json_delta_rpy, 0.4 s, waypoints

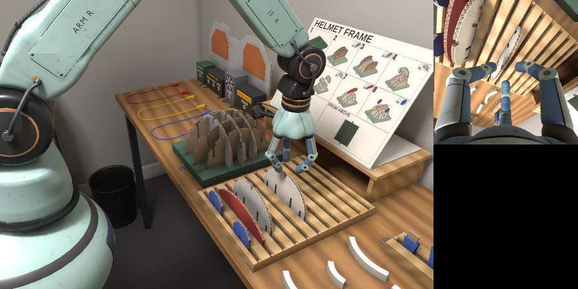R 497 -70 106, 0 1 -100, 100 1 0, 38, tips 0 -27 146, 24 14 147, -23 13 147. Base. Camera 34 -594 587, 39 75 -53, 88 -47 -1

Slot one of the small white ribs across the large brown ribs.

{"arm": {"position": {"x": -0.1, "y": -4.5, "z": -6.0}, "rotation": {"roll": 0.7, "pitch": 0.0, "yaw": 0.0}, "thumb": {"thumb_x": 0.0, "thumb_y": -0.1, "thumb_z": 0.0}, "index": {"index_x": 0.4, "index_y": 0.3, "index_z": -0.1}, "middle": {"middle_x": -0.3, "middle_y": 0.2, "middle_z": 0.0}}, "base": {"forward": -0.4, "left": -0.7, "turn_left": 0.0}}
